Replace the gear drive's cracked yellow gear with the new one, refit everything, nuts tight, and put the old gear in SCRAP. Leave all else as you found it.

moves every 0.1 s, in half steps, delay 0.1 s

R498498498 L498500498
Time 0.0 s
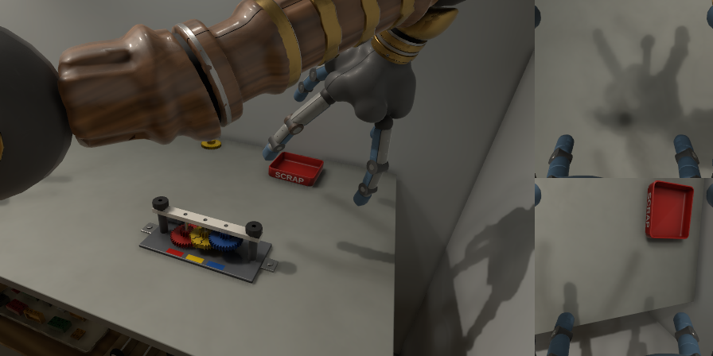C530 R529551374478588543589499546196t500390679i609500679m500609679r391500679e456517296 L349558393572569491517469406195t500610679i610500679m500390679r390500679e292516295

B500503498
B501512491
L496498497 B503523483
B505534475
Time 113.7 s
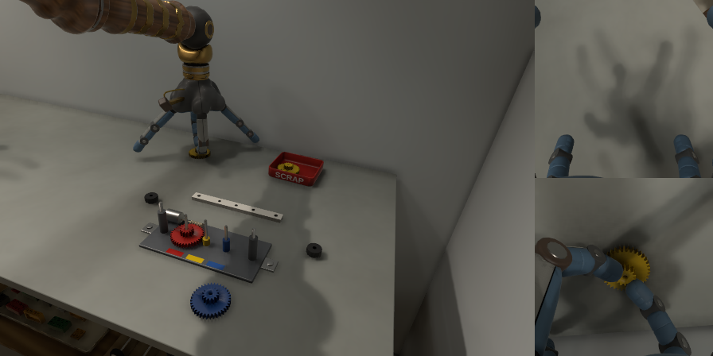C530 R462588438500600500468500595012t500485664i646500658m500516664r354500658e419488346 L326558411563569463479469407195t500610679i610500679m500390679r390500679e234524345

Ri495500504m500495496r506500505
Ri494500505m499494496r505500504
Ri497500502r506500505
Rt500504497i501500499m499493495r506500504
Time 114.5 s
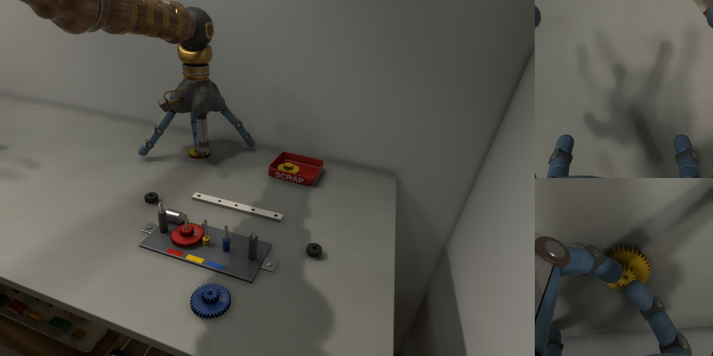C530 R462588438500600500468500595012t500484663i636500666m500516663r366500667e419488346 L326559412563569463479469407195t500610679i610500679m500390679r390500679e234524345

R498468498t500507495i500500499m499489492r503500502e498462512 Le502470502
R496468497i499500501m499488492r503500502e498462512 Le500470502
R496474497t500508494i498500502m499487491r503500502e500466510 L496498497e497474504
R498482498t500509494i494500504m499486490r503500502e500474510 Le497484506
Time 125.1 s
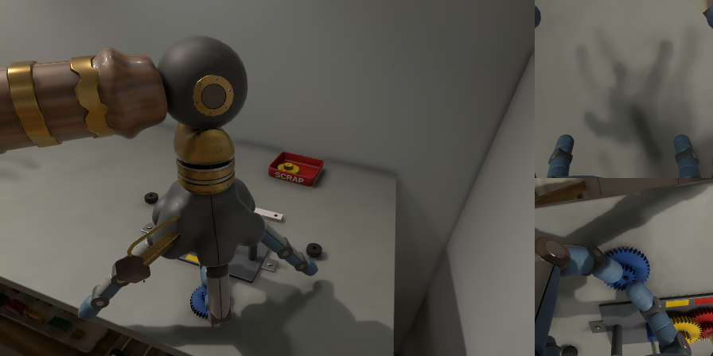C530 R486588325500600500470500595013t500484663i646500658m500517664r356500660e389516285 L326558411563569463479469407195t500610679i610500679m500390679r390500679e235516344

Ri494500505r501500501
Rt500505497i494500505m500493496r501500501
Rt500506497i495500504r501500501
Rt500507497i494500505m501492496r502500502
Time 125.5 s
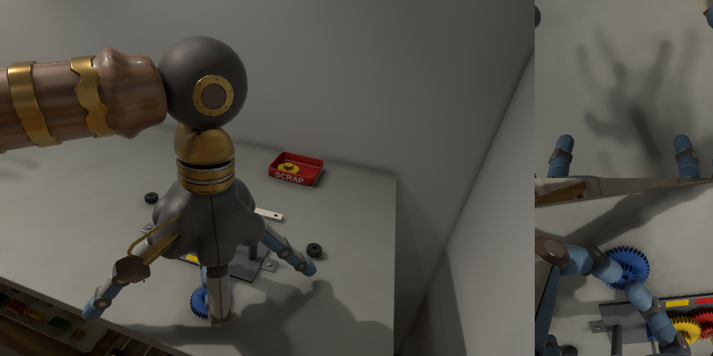C530 R486588325500600500470500595012t500484663i641500662m499516663r358500661e389516285 L326559411563569463479469407195t500610679i610500679m500390679r390500679e235516344

Rt500507496i494500504m501491494r503500502
R496498497i494500504m501490493r503500502
R496486499t500507495i495500503m501489493r503500502
R498470500t500508494i497500502m501488492r506500504
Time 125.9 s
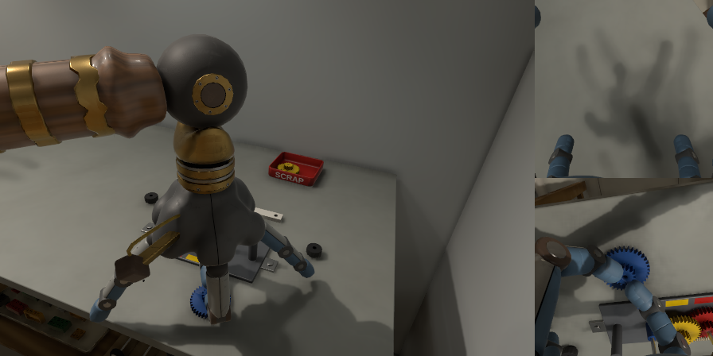C530 R486588325500600500470500595012t500485663i634500667m499516664r362500664e389516285 L326559411563569463479469407195t500610679i610500679m500390679r390500679e235516344

R500450502i497500502m501487491r507500505
R501434508t500509493i496500503m501486490r507500505e515496495
R501424527i496500503r506500504
R504424545t500510492i496500502m501485489r505500503
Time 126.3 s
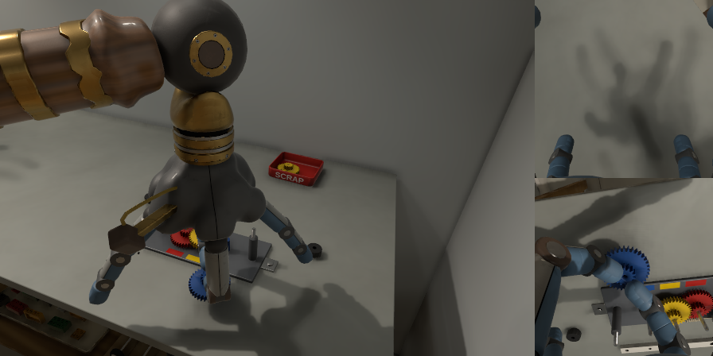C530 R486578326500600500470500595012t500485663i630500669m499516664r368500668e390516285 L326558411563569463479469407195t500610679i610500679m500390679r390500679e235516344

R505450574i496500502m501484489
R507480588t500511492i497500502m501483488r504500502
R504504580t500512491i497500502m501483487r505500502
R504514562
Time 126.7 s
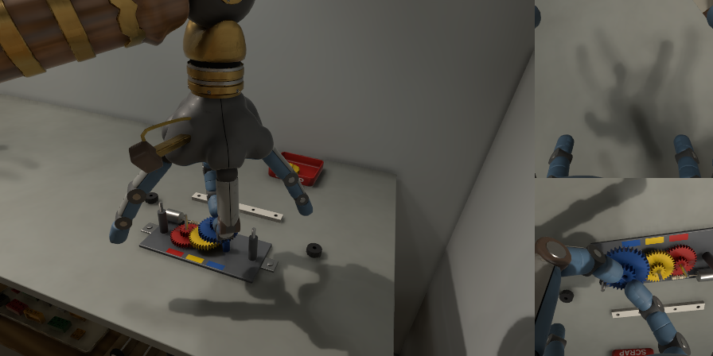C530 R487568341500600499470501595012t500485664i625500672m499516664r373500671e399513288 L326559411563569463479469407195t500610679i610500679m500390679r390500679e235516344

R501520531t500512490i496500502m501481485r504500502
R499518508t500513490i496500502r503500502
R496510499t500513489i496500502m502480484r504500502
R496502497t500514489i496500502m502479484r504500502
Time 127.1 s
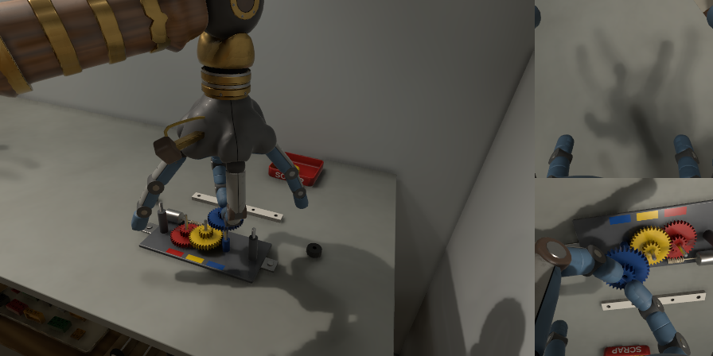C530 R488572349500600500470500595012t500485664i621500675m499516664r379500674e403512290 L326558411563569463479469407195t500610679i610500679m500390679r390500679e235516344

hold
Ri497500501m502479483r503500502
hold
R500502498
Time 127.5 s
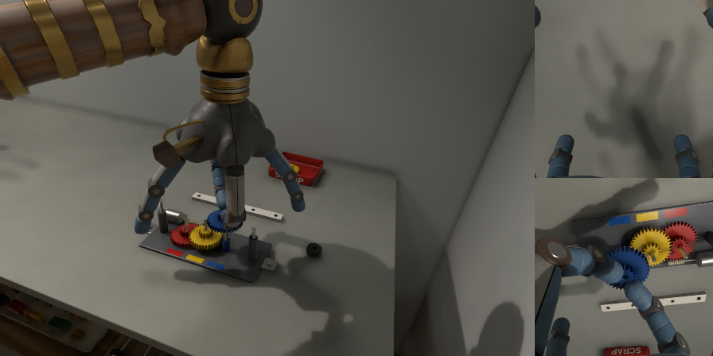C530 R488572349500600500470500595011t500485664i618500676m499516664r382500676e403512290 L326559411563569463479469407195t500610679i610500679m500390679r390500679e235516344

R500506498
R498508500i499500501r501500500
R498506500
R498506500
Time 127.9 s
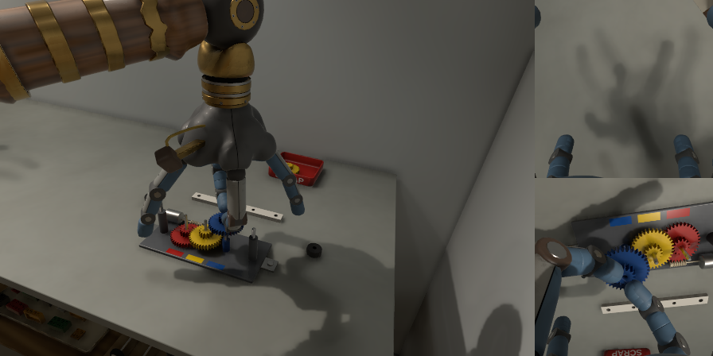C530 R489574349500600500470500595011t500485664i617500676m499516664r384500677e403512290 L326558411563569463479469407195t500610679i610500679m500390679r390500679e235516344

R498504498
hold
hold
R498498500
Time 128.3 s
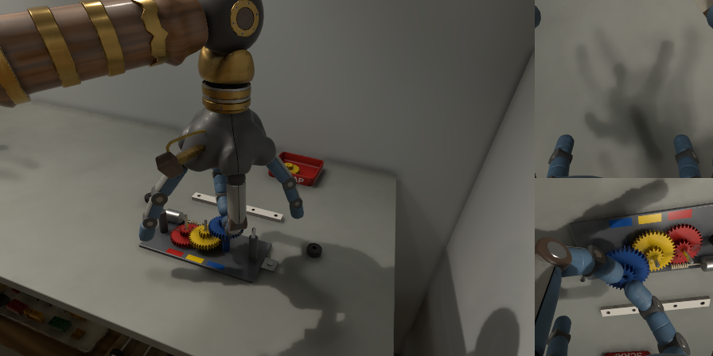C530 R489575349500600500470500595011t500485664i616500677m499516664r384500677e403512290 L326558411563569463479469407195t500610679i610500679m500390679r390500679e235516344

hold
R498500500
R498512500
R496522497
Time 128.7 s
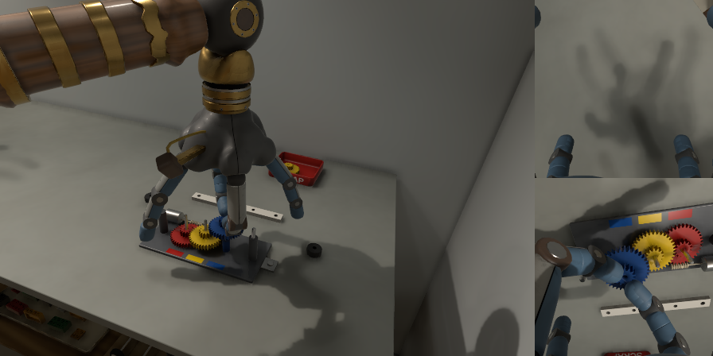C530 R489576349500600500470500595011t500485664i616500677m499516664r384500677e403512290 L326558411563569463479469407195t500610679i610500679m500390679r390500679e235516344

R496524497
R498518500
R498508500
hold
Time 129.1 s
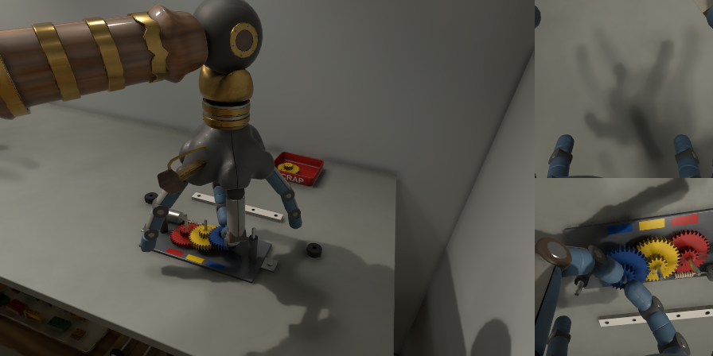C530 R489581349500600500470500595011t500485664i616500677m499516664r384500677e402512290 L326558411563569463479469407195t500610679i610500679m500390679r390500679e235516344

hold
Rt500507494m502489492
Rt500499500m500499500
R498498498m500501500
Rt500498500m500502500
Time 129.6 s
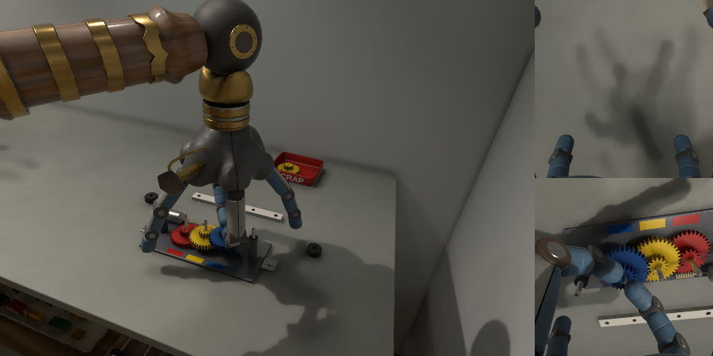C530 R489581349500600500470500595012t500485664i616500677m499516664r384500677e402512290 L326559411563569463479469407195t500610679i610500679m500390679r390500679e235516344

Rt500498500m500503500
Rt500497500m500504500
Rt500492500i513500493m500508500r487500494
R498494500t500492499i517500491m501508499r480500489
R498482500i521500487r480500488
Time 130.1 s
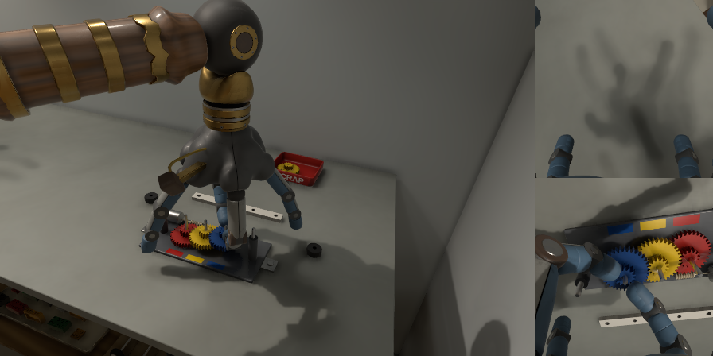C530 R489581349500600500470500595020t500480664i618500676m499520664r382500676e402512290 L326558411563569463479469407195t500610679i610500679m500390679r390500679e235516344

R498468502i516500489r485500489
R497446516500508500500i513500490r488500491
R498434534500520500500i509500493r491500493
R502450561500538500500i506500495e541480523
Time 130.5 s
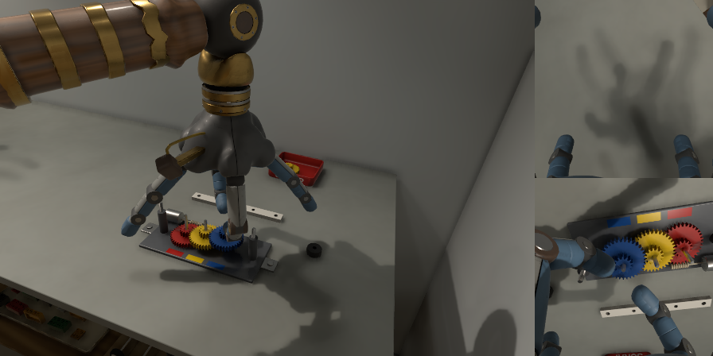C530 R489574350500600500473500596032t500474663i640500663m500526663r360500662e403511291 L326558411563569463479469407195t500610679i610500679m500390679r390500679e235516344

R502474584500554500500r498500498
R502494592500560502500
R500508591502558500500
R499534573502546500500r497500497
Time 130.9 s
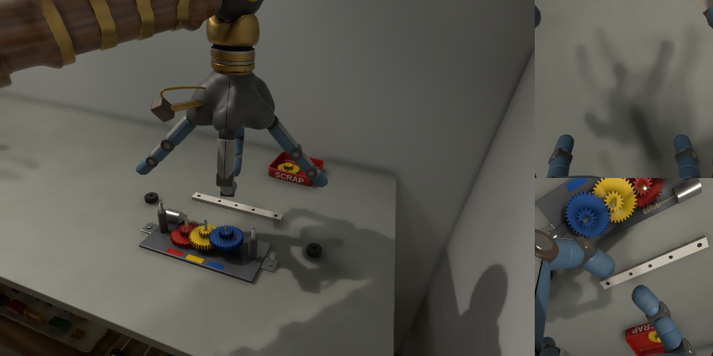C530 R490568367500600499510501600032t500474663i645500659m500526663r356500659e412507299 L326559411563569463479469407195t500610679i610500679m500390679r390500679e235516344

R499560553502528500500i502500498
R499564528502512498500
R499556508
R498532498
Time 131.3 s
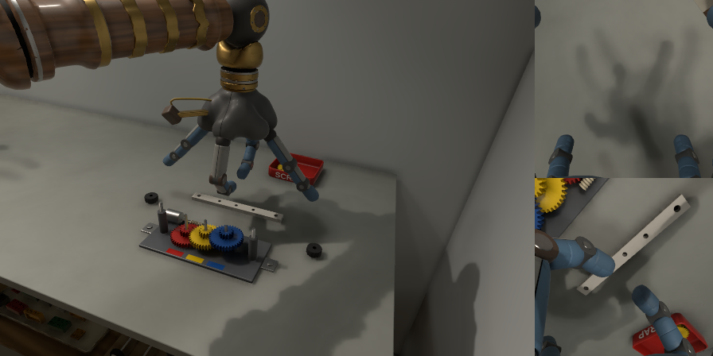C530 R490579380499600499533501594032t500474663i644500659m500526663r356500660e416503307 L326559412563569463479469407195t500610679i610500679m500390679r390500679e236516344

hold
R498498498
hold
R498500500
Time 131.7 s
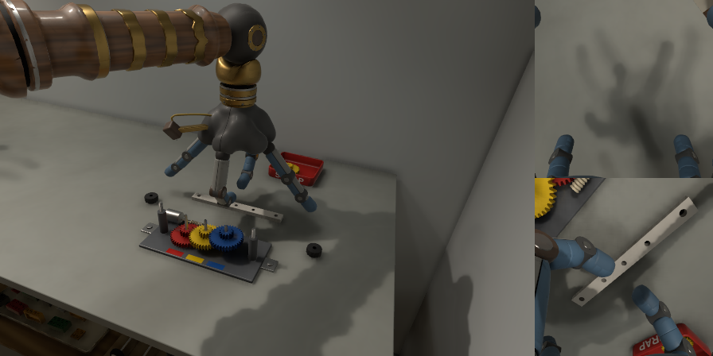C530 R490583380500600500533500594032t500474663i644500659m500526663r356500660e415503307 L326558411563569463479469407195t500610679i610500679m500390679r390500679e235516344

R498512500
R498524500
R498530500
R498528500
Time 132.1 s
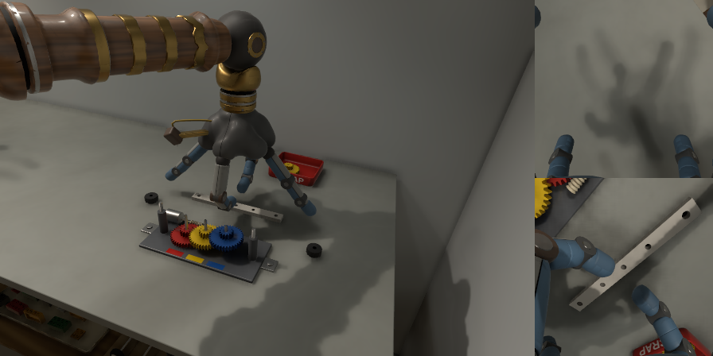C530 R490587380500600500533500594032t500474663i644500659m500526663r356500660e416503308 L326559411563569463479469407195t500610679i610500679m500390679r390500679e235516344

R496516497
hold
R498498498
Rt500503500i502500498m500497500r498500498
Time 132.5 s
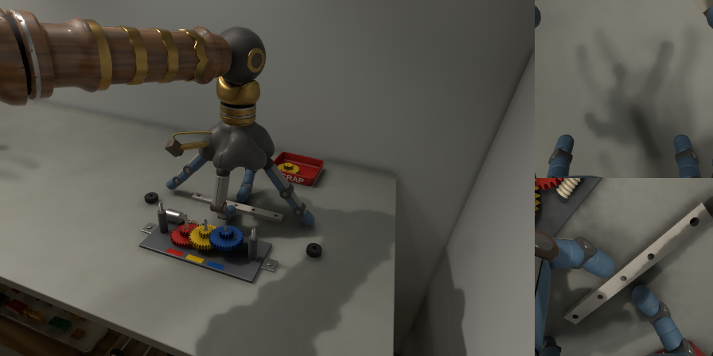C530 R490591380500600500533500594032t500474663i644500659m500526663r356500660e416502308 L326559412563569463479469407195t500610679i610500679m500390679r390500679e235516344

Rt500505500m500495500
Rm500495500
Rt500505500m500495500r497500497
Rt500505500m500495500
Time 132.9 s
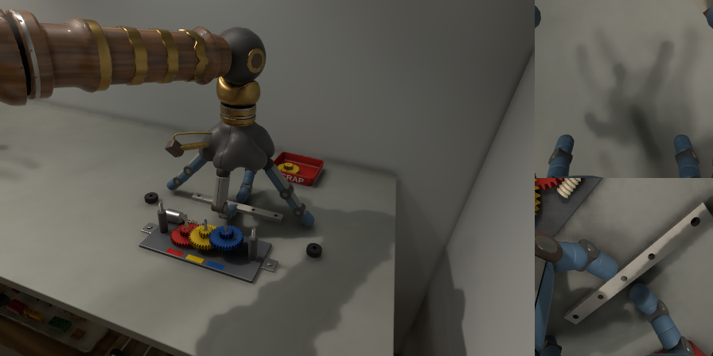C530 R490591380500600500533500594024t500478663i643500660m500522663r357500661e416502308 L326558411563569463479469407195t500610679i610500679m500390679r390500679e235516344

Rt500505500m500495500
Rt500505500m500495500
Rt500505500m500495500
Rt500502499m500497498
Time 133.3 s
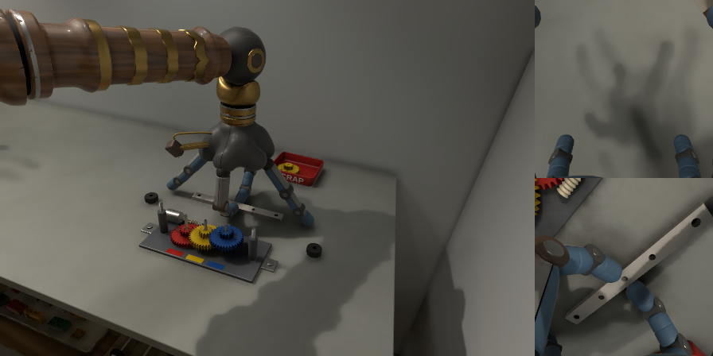C530 R490591380500600500533500594013t500484663i643500660m500517664r358500661e416502308 L326558411563569463479469407195t500610679i610500679m500390679r390500679e235516344

Rt500502497i501500499m500494495r498500498
Rt500504497i499500501m500492495r500500499
Rm500493496r500501500
Ri499500501r499500499
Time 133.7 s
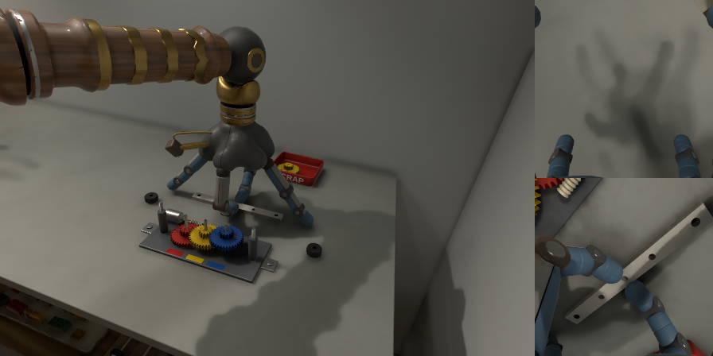C530 R490591380500600500533500594012t500485662i642500661m500516663r360500662e416502308 L326559411563569463479469407195t500610679i610500679m500390679r390500679e235516344

hold
hold
R498486500
R498470498
R497450495t500505497i499500501m500493496r498500498
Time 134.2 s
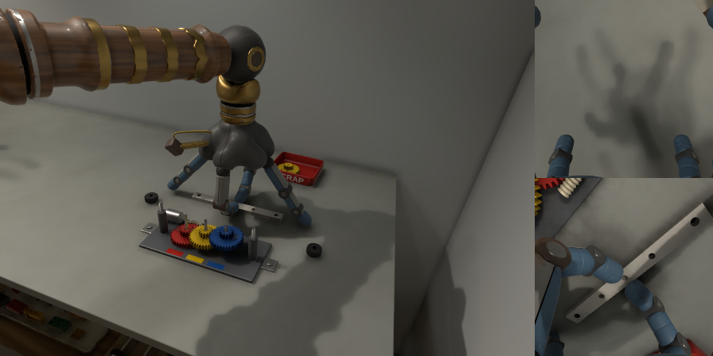C530 R490589380500600500533500594011t500485663i641500662m500516663r362500665e415503308 L326559412563569463479469407195t500610679i610500679m500390679r390500679e235516344

R495436493
R493422484t500506496i498500502m500491495r498500499
R487418471t500506495i498500502m500490493r498500498
R479436448
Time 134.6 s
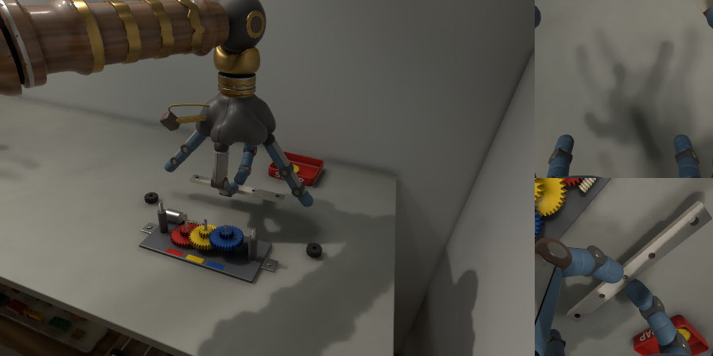C530 R490577378500600501533499594011t500486664i640500663m500516664r364500666e414504306 L326558411563569463479469407195t500610679i610500679m500390679r390500679e235516344

R472462426t500507494i498500502m500488491r501500501e466526460
R468484415t500508494i498500501r506500504e455528456
R468496415498502502500i498500501m500487490r506500504
R472510428t500509493i498500501m500486489r503500502
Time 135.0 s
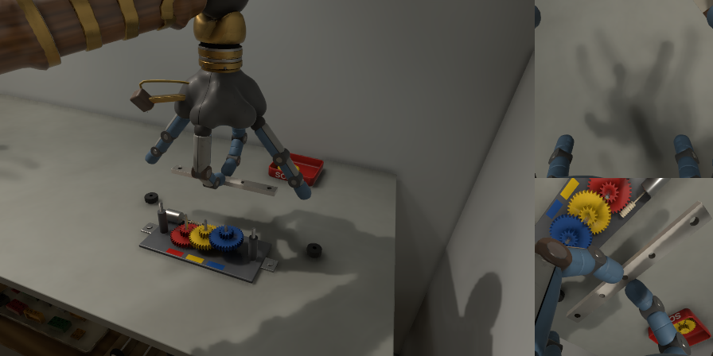C530 R484567364501600501533499594011t500486663i637500665m500516664r363500665e404510297 L326558411563569463479469407195t500610679i610500679m500390679r390500679e235516344

R479520446i494500504m500485489r504500503
R487522469i493500505m500484488r505500503
R496520489t500510492i492500505r505500503
R498512498500500500500t500511492m500483487
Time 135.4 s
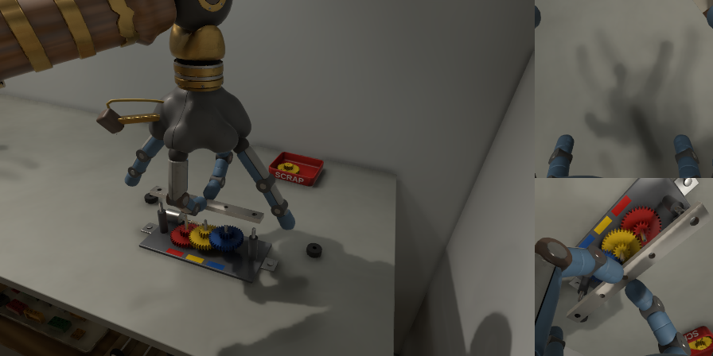C530 R480571352500600500534500594011t500486663i632500669m500516664r370500670e396514292 L326558411563569463479469407195t500610679i610500679m500390679r390500679e235516344

Rt500511491i496500502m500482486r504500502
Ri495500503r505500502
Rt500512491i495500503m500481485r505500503
Rt500512490i494500503m500480484r505500503
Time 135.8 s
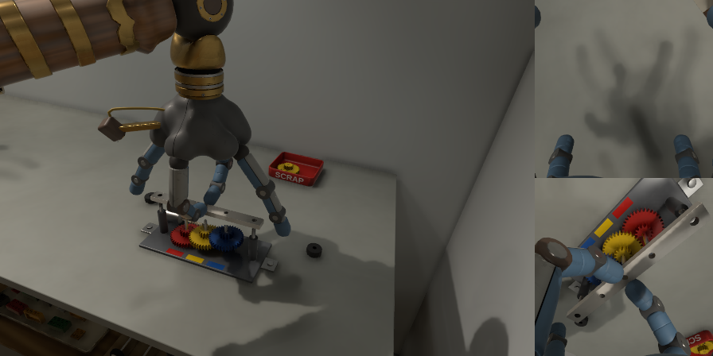C530 R480572352500600500534500594011t500486663i625500672m500516664r375500673e395514292 L326559411563569463479469407195t500610679i610500679m500390679r390500679e235516344

R496502497t500513489m500479483r505500502
R497506495
R499506496i496500501r504500502
R498506498
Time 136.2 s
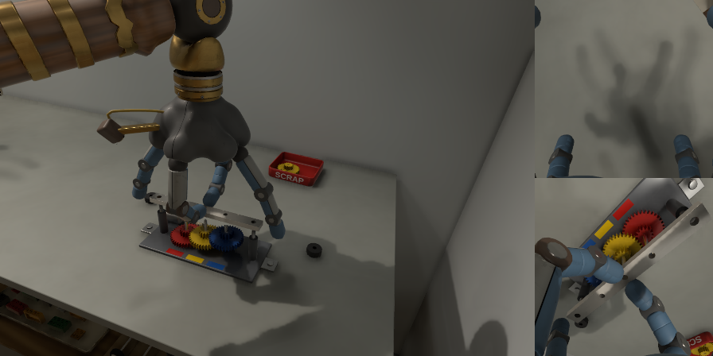C530 R480573352500600500534500594011t500486663i620500675m500516664r382500676e395514292 L326559411563569463479469407195t500610679i610500679m500390679r390500679e235516344

R498506500
R498506500
hold
hold
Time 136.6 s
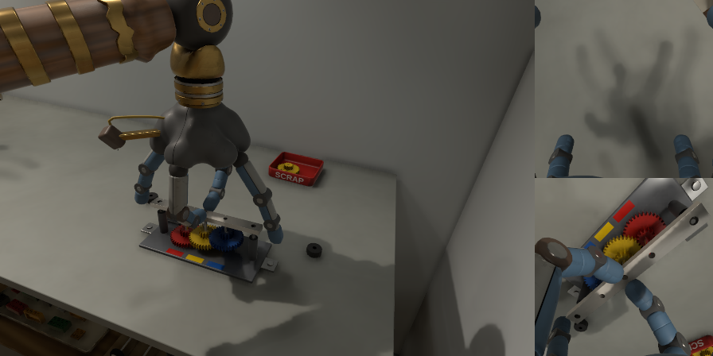C530 R480575352500600500534500594011t500486663i616500676m500516664r383500677e395514292 L326559411563569463479469407195t500610679i610500679m500390679r390500679e235516344

hold
R498510500
R498522500
hold
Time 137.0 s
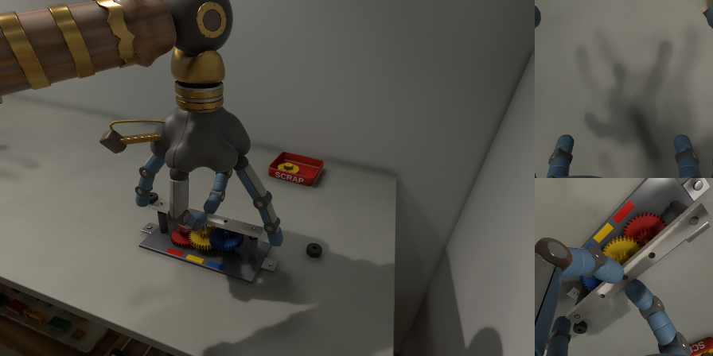C530 R480577352500600500534500594011t500486663i616500676m500516664r383500677e395514292 L326558411563569463479469407195t500610679i610500679m500390679r390500679e235516344

R498502498
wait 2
Rt500507495m500489492
R498498500t500499500m500499500
Rm500501500
Rt500498500m500502500
Rt500497500m500503500
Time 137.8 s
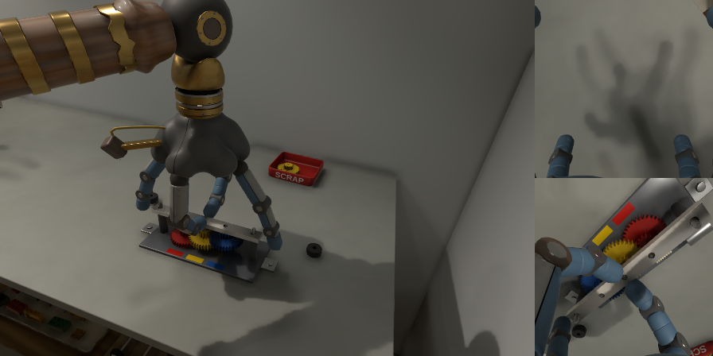C530 R480578352500600500534500594011t500485664i616500676m500516664r383500677e394514292 L326559411563569463479469407195t500610679i610500679m500390679r390500679e235516344

Rt500496500i502500499m500504500r498500499
Rt500492500i513500493m500508500r486500492
R498490498t500498499i517500491m500501499r481500489
R498460498t500495499i521500487m500505499r481500488
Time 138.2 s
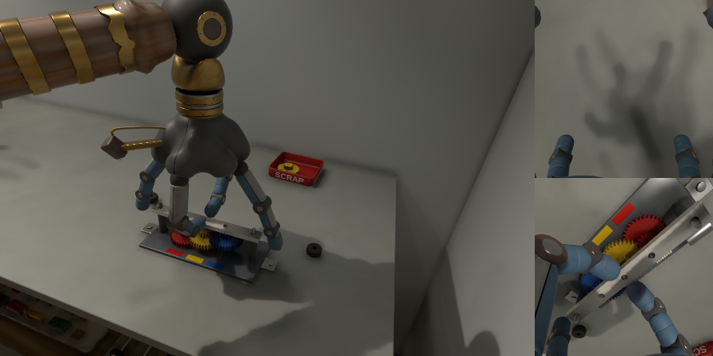C530 R480578352500600500534500594021t500480664i619500675m500520664r380500675e394514292 L326558411563569463479469407195t500610679i610500679m500390679r390500679e235516344

R498434498t500491500i514500491m500509500r485500489
R498450500t500491500i510500493r488500491
Ri507500495m500507500
Ri506500495r496500496
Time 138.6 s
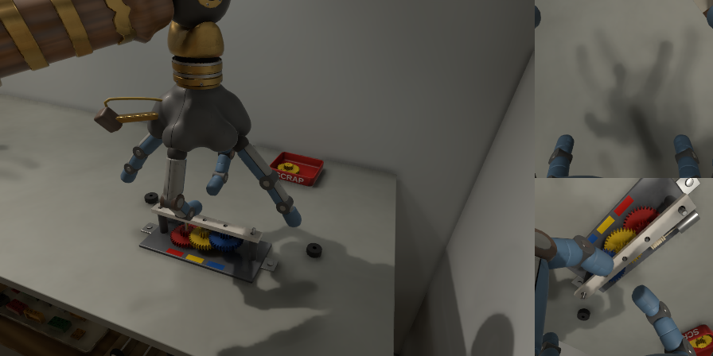C530 R480569352500600501534499594038t500471663i640500663m500528663r359500661e395514292 L326558411563569463479469407195t500610679i610500679m500390679r390500679e235516344

R498498498r499500499
Rt500499500m500501500
Rt500490507i496500503m500509507r502500501
Rt500470516i485500512m500534518r513500509
